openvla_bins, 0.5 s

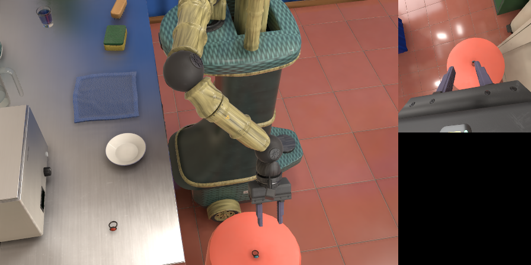R 201 249 1283, 8 92 37, -99 12 -8, 46. Camera 1910, -1 -62 -79

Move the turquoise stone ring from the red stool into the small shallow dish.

120 181 177 128 128 128 107
